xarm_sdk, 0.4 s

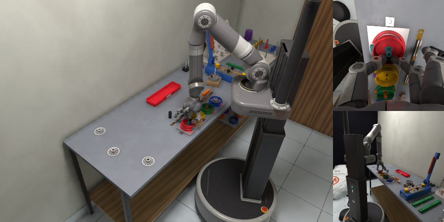R 381 -5 852, 6 -5 -100, 87 -48 7, 9, tips 0 -17 175, 30 96 176, 0 16 177, -30 95 175. Base. Camera 299 1282 1949, 14 -77 -62, -98 -18 0
arm.set_servo_cartesian([381.0, -5.0, 852.4, 175.8, 0.6, 61.0])
arm.set_gripper_position(52)
arm.move_thumb(0.0, -16.9, 174.6)
arm.move_index(30.3, 95.8, 175.9)
arm.move_middle(0.0, 15.8, 177.2)
arm.move_ring(-30.3, 95.5, 175.2)
base.move(0.0, 0.0, 0.0)

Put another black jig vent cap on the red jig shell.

arm.set_servo_cartesian([381.4, -5.7, 867.0, 175.2, 0.2, 61.0])
arm.set_gripper_position(92)
arm.move_thumb(0.0, -22.1, 176.0)
arm.move_index(30.3, 110.1, 166.2)
arm.move_middle(0.0, 17.0, 177.8)
arm.move_ring(-30.3, 110.3, 166.1)
base.move(-0.2, 0.0, 0.0)
